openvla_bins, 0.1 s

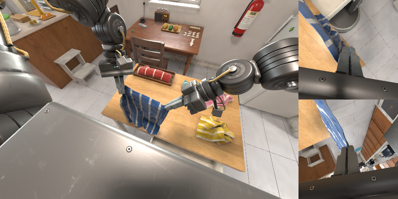R 74 27 378, -73 40 55, -24 61 -75, 2. L -116 -37 415, 0 81 59, -96 16 -22, 2. Base. Camera 1519, 0 -54 -84

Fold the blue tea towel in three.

130 126 136 128 131 126 0 131 126 137 128 126 126 4 128 128 128
